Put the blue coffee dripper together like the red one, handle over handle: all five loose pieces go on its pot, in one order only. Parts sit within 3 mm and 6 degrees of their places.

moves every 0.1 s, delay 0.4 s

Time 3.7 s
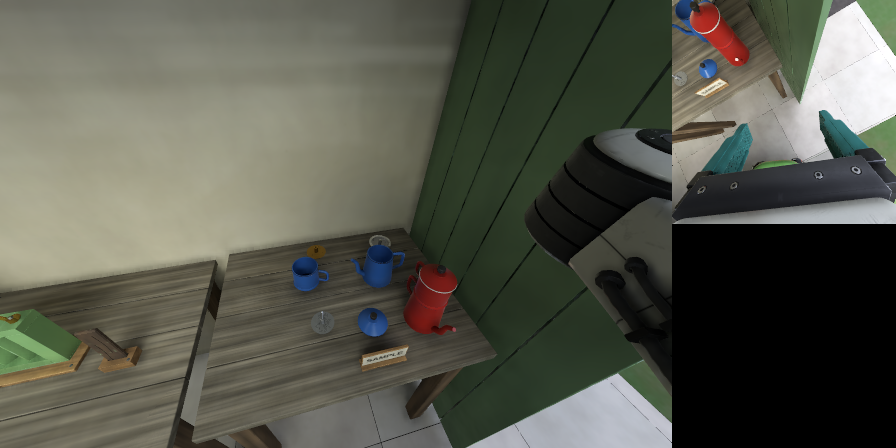C538 R614589254502589546599503489094e555523285 E509538

hold
R500502500
R500509500e500509500
R500518500e500518500
R500522500e500523500
R500521500e500521500
R500516499e500517500
R500508499e500511500
Re500504500
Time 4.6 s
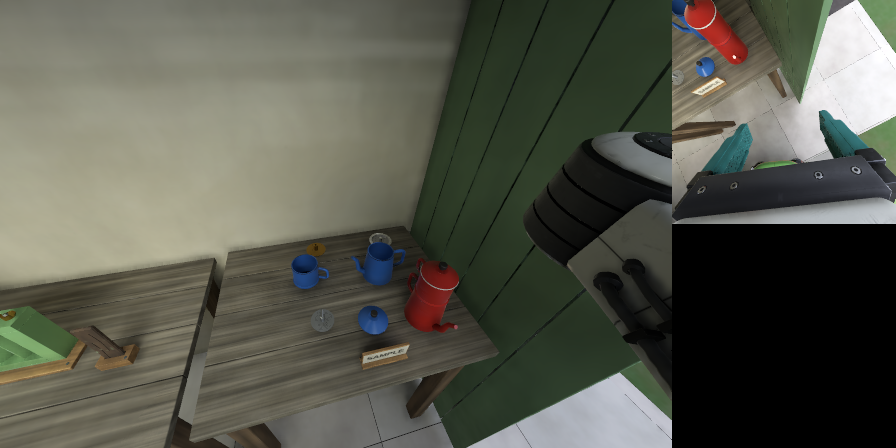C538 R614589254502589546599503489094e555523285 E509538

hold
hold
hold
R500500500
B501500501
B505499504
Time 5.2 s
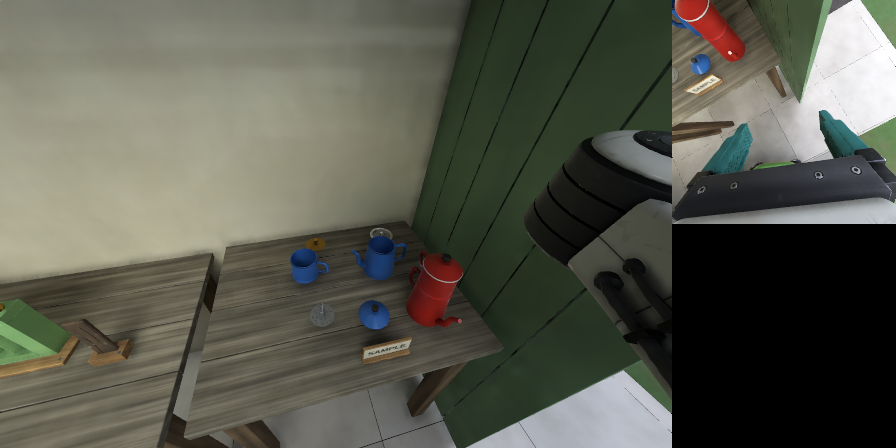C538 R614589254502589546599503489094e555524285 E509538

B509499507
B512498509
B515497512
B519497515
B523497517
B526497520
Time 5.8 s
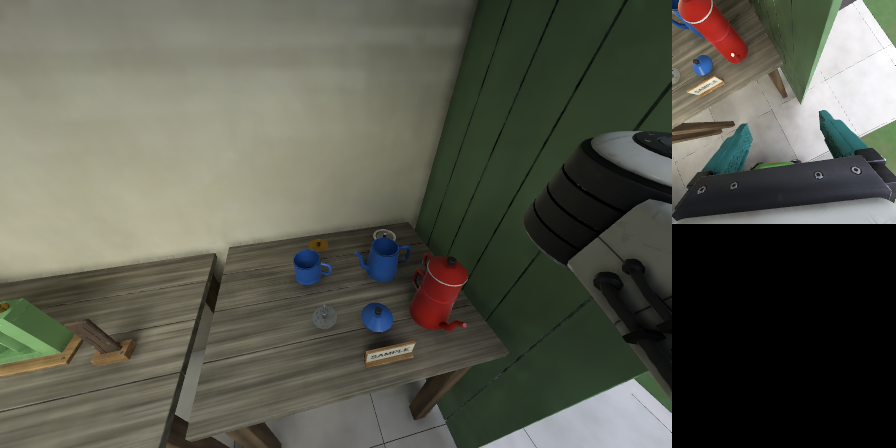C538 R614589254502589546599503489094e555524284 E508538

B528496522
B531496524
B533496526
B535495528
B537495529
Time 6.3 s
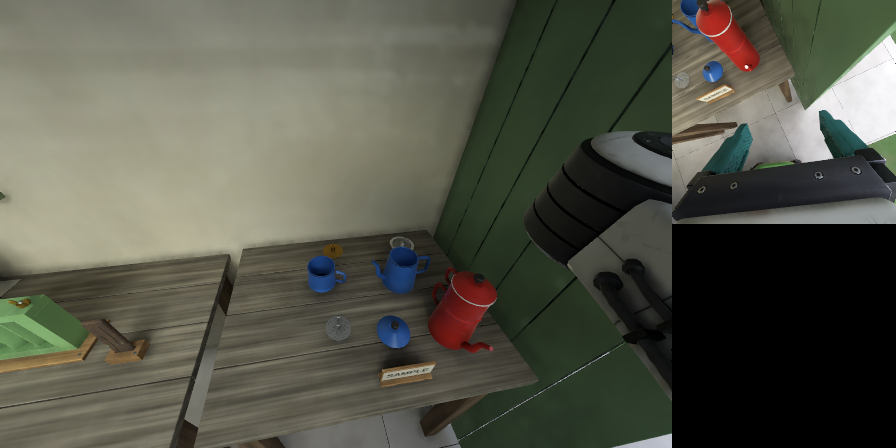C538 R614589254502589546599503489094e556524283 E509538

B538495529
B539495530
B539495531
B539495531
B539495530
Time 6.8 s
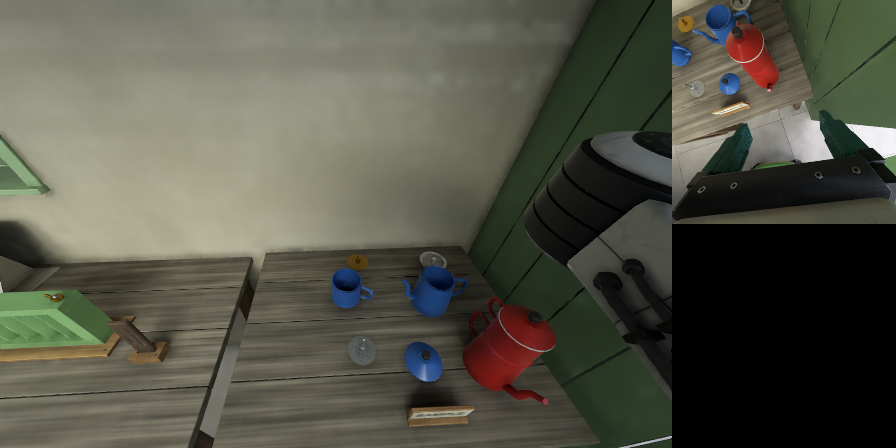C538 R614589254502589546599503489094e556524282 E508538

R500500500 B539495530
B538495529
B536495528
B534496527
B532496525
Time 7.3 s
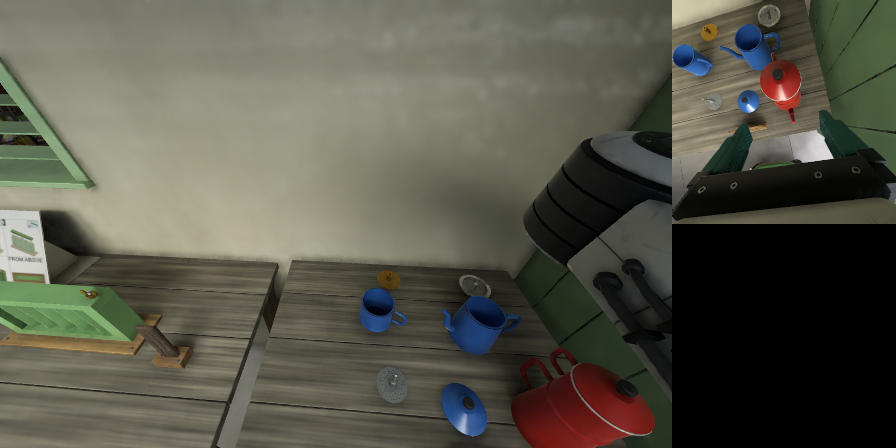C538 R614589254502589546599503489094e556524282 E509538

B530496523
B527496521
B524497518
B520497516
B517497514
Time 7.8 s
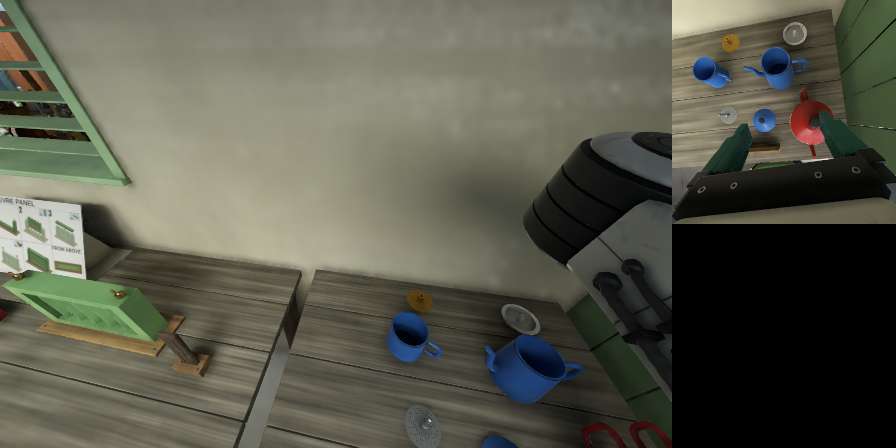C538 R614589254502589546599503489094e556524283 E509538

B514498511
B510499507
B506499504
hold
hold
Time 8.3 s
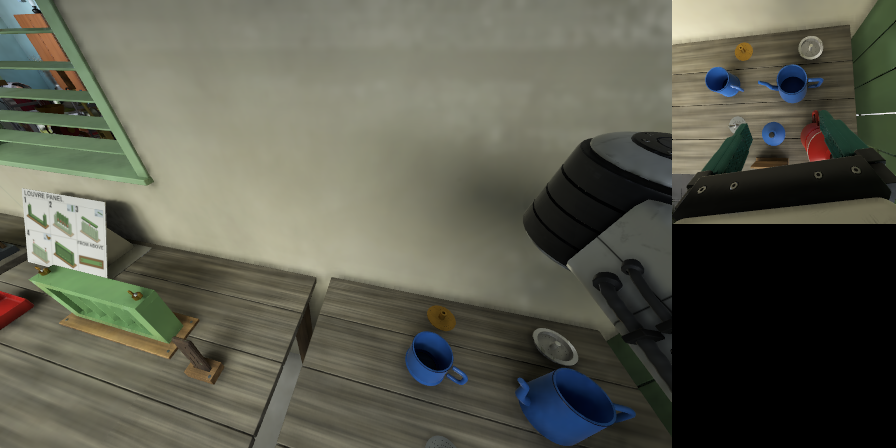C538 R614589254502589546599503489094e555524284 E509538

hold
hold
E498501
E482512
E457528
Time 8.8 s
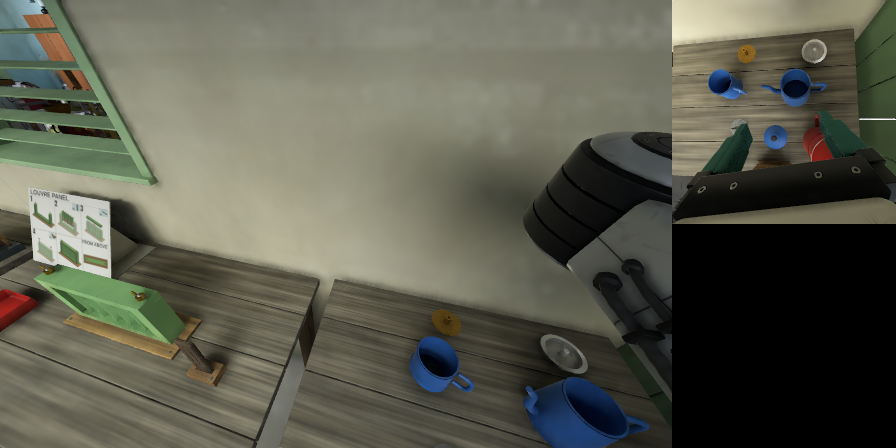C538 R614589254502589546599503489094e555524285 E509538

E435543
E432545
E450533
hold
hold
hold
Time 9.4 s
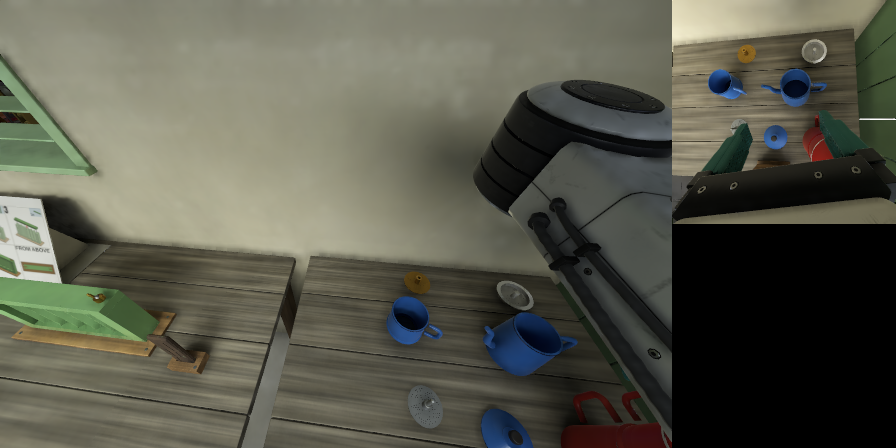C546 R605585281492589545599503512094e540521297 E495546

hold
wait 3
Re498509501
Re498517501
Re497520501
R499501500500500500460e497523501
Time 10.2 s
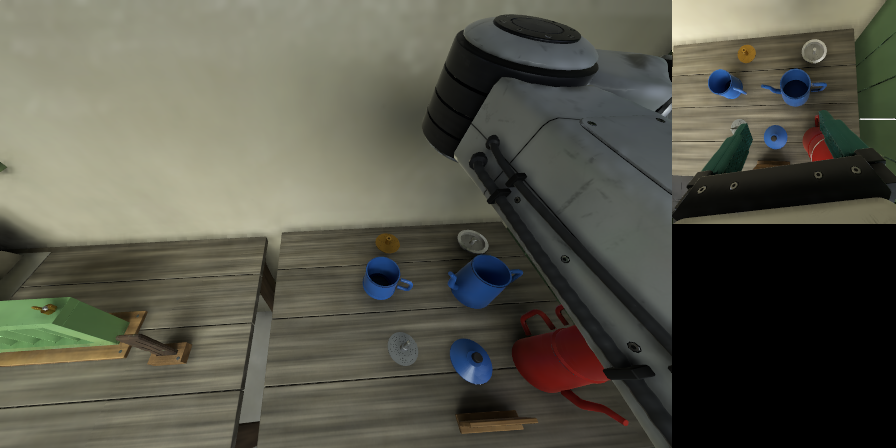C550 R599584291488589544598503522094e533519302 E490550

R492505504500502500460e485524497
R483511508500503500460e472519493
R473516514500505500460e457509487
R466521517500507500460
R461524519500508500460
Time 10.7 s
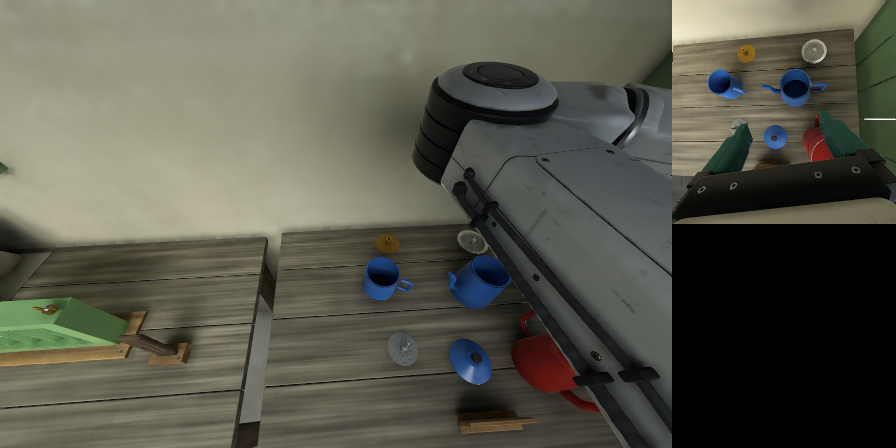C550 R599585291488589544598503522094e532528302 E490550

R460524519499508499466
R460525520499508499500
R459525520499508500500
R460525520500508500500
R460524520500508499500
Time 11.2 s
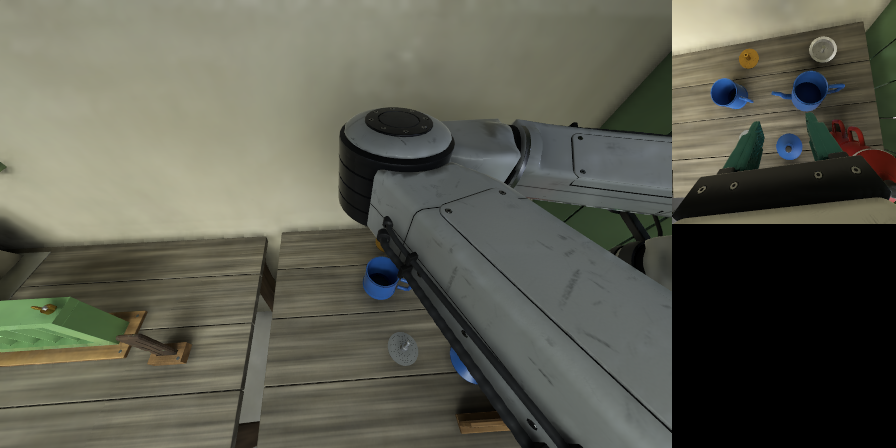C550 R585594299493589545599503511055e509534293 E490550

R459524519499508499500e465507458
R459525520499507500500e470516459
R460525520499508500500e475520460
R460525519499508500500e480514465
R459525519500508499500e485504472
